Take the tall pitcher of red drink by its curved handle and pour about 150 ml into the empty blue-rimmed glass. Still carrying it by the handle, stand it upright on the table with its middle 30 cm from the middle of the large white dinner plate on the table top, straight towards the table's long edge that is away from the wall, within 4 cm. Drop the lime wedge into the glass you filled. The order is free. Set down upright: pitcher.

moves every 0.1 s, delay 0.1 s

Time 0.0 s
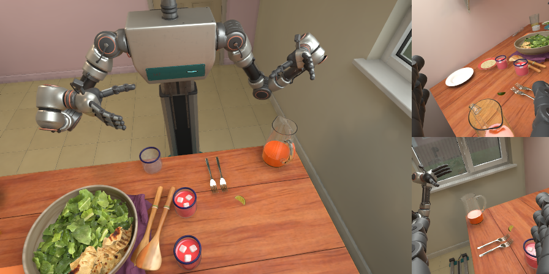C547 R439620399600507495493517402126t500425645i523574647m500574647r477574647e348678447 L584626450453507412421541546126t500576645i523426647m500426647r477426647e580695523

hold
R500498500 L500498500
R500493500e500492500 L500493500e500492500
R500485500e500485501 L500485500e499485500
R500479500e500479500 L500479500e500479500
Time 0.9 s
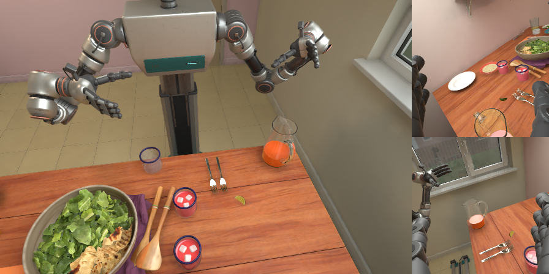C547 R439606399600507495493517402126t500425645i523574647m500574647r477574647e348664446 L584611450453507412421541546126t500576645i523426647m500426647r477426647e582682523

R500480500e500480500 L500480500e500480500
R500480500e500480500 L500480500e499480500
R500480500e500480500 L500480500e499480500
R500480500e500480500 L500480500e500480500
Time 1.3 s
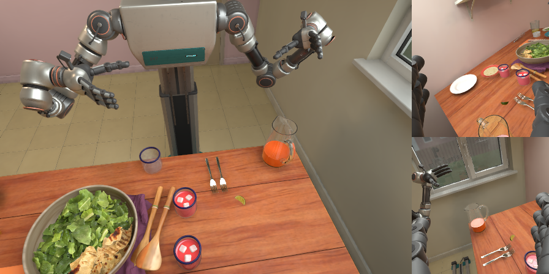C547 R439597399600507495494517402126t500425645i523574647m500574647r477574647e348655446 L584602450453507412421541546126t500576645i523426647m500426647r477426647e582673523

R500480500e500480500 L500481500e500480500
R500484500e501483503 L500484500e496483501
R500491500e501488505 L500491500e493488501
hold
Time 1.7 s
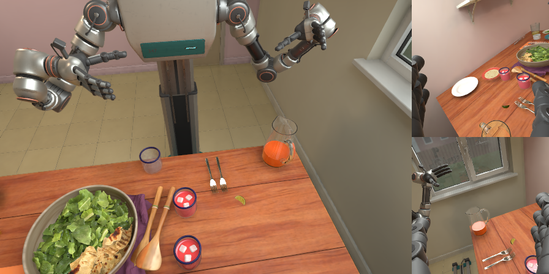C547 R439590399600507495494517402126t500425645i523574647m500574647r477574647e348649446 L584596450453507412421541546126t500576645i523426647m500426647r477426647e581666523

hold
hold
hold
hold
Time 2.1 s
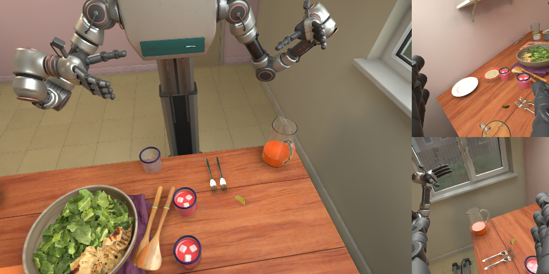C547 R439590398600507495494517402126t500425645i523574647m500574647r477574647e348648447 L584596450453507412421541546126t500576645i523426647m500426647r477426647e580665523

B500502500
B500509500
B500519500
B500530500
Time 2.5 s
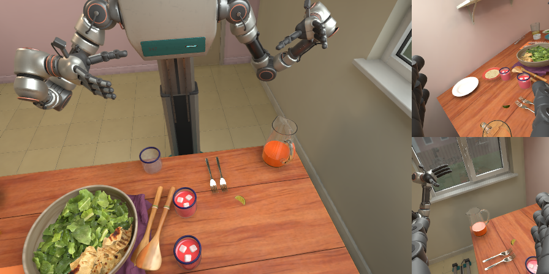C547 R441590399600506495494517402126t500425645i523574647m500574647r477574647e352648447 L587595451453507412421541546126t500576645i523426647m500426647r477426647e584665524

B500539500
B500548500
B500555500
B500560500
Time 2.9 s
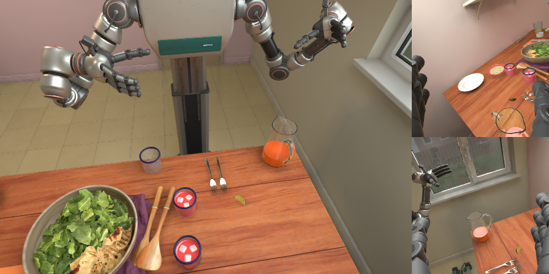C547 R463590402600507495494517402126t500425645i523574647m500574647r477574647e372648450 L608596454453507412421541546126t500576645i523426647m500426647r477426647e604665527

B500563500
L501500500 B500565500
B499566500
B499565499
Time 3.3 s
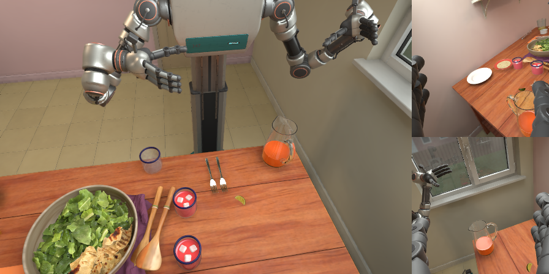C547 R491590406600507495494517402126t500425645i523574647m500574647r477574647e401648455 L637596458453507412421540546126t500576645i523426647m500426647r477426647e633665531

B501562499
B500557500
B499550500
B500543500
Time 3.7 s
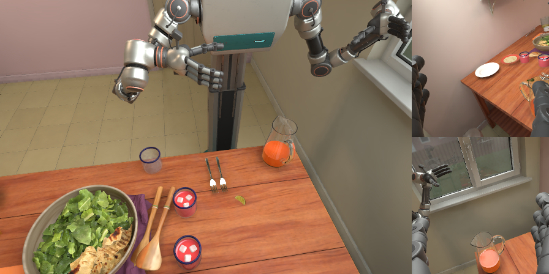C547 R517590410600507494493517402126t500425645i523574647m500574647r477574647e426648459 L663596462452507412421540546126t500576645i523426647m500426647r477426647e658665535

B500534500
B500525500
B500515500
hold
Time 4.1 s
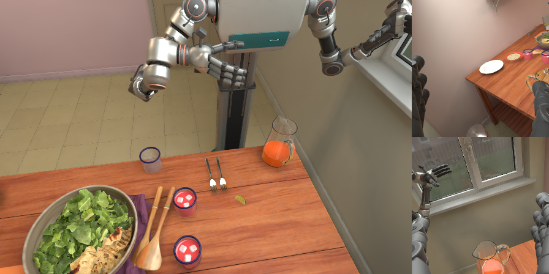C547 R529590412600507494493517402126t500425645i523574647m500574647r477574647e436648460 L674596463452507412421540546126t500576645i523426647m500426647r477426647e669665536

hold
hold
hold
hold
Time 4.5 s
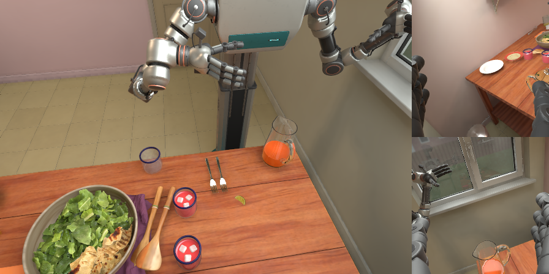C547 R527590412600507494493517402126t500425645i523574647m500574647r477574647e437648460 L673595463452507412421541546126t500576645i523426647m500426647r477426647e670665536

hold
hold
hold
hold
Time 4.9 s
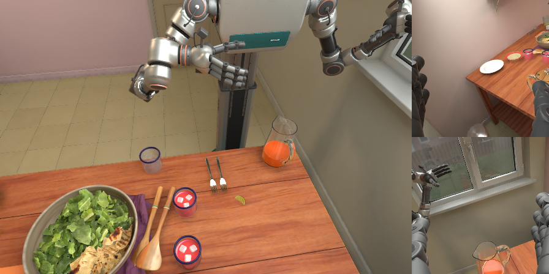C547 R528590412600507495493517402126t500425645i523574647m500574647r477574647e438648460 L674596463452507412421540546126t500576645i523426647m500426647r477426647e670665536

Ri500501500r500501500
Ri500507497r500507497
Ri500516492r500516492
Ri500518490r500518490
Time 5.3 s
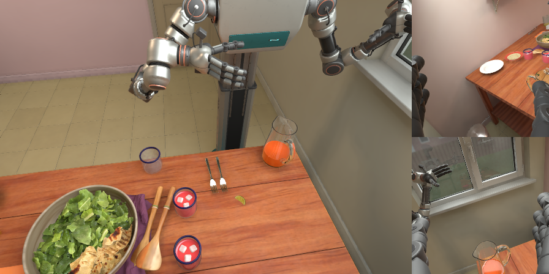C547 R528590412600507495493517402126t500425645i523580644m500574647r477580644e438648460 L674596463452507412421541546126t500576645i523426647m500426647r477426647e670665536

Ri500521487r500521487
Ri500515490r500515489
Ri500511492r500511492
hold
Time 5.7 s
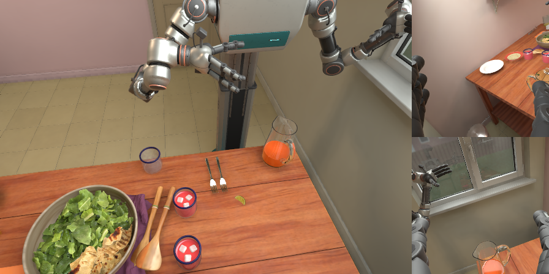C547 R528590412600507495493517402126t500424645i523599632m500574647r477599632e438648460 L674596463452507412421541546126t500576645i523426647m500426647r477426647e670665536

hold
R500501497504501498500t500504500m500496500
R500503492508501496500t500510500m500491500
R500505487513502492500t500512500m500488500
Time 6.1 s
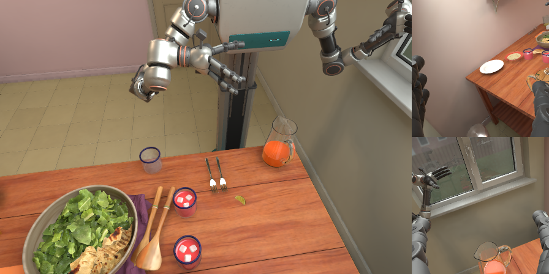C547 R528591410600504494493523403124t500428645i523601631m500569647r477602629e438649461 L674596463452507412421541546126t500576645i523426647m500426647r477426647e670665536

R501506483519503490500t500511500m500489500
R502506481522503488500t500508499m500489499
R501507480523503487500t500507499m500489499
R501508479523504487500t500506500m500489500
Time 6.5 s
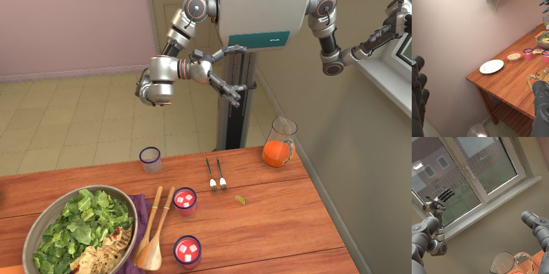C547 R528593402599489489496553416098t500440645i523601631m500555647r477603629e443655464 L674596463452507412421541546126t500576645i523426647m500426647r477426647e670665536

R502508479524504487500t500506500m500488499
R502508481524503486500t500507500m500487494
R502510481523503486500t500508500m500488490
R502509481523503486500t500509500m500494494
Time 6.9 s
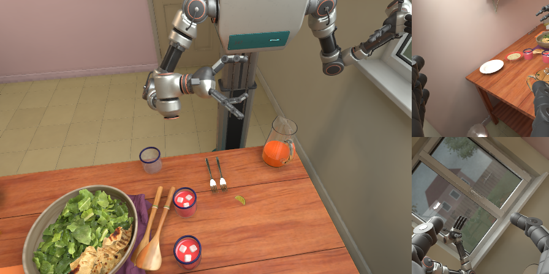C547 R529597393594475478507580440076t500446645i523601631m500539642r477603629e449661468 L674596463452507412421541546126t500576645i523426647m500426647r477426647e670665536

R502509482524503486500t500509498m500496493
R503510483523503486500t500509495m500496494
R502511483523503486500t500510492
R502511483523502485500t500510489
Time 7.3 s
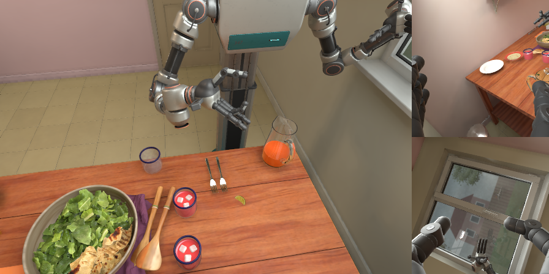C547 R530600386588467466522592467062t500455643i523601631m500534634r477603629e453664471 L674596463452507412421541546126t500576645i523426647m500426647r477426647e670665536

R503511484523502485500t500506493
R503512485523502486500t500503495
R502512485523502486500t500501496
R502512485523502485500t500501499m500498499
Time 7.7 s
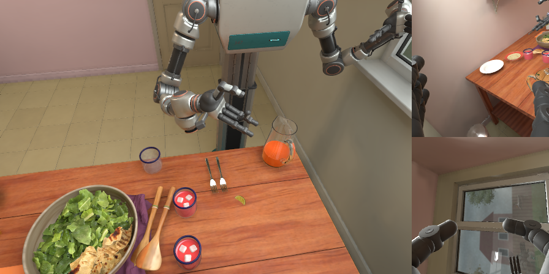C547 R531606377577463449545589503052t500464633i523601631m500533633r477603629e457667474 L674596463452507412421541546126t500576645i523426647m500426647r477426647e670665536

R502513486523502485500t500502502i500499500m500493498r500497503
R502514487523502486500t500500499i500501498m500501500r500501500
R503515487523502486500i500503497
R502515488524502485500t500500498i500504496m500504501r500501499
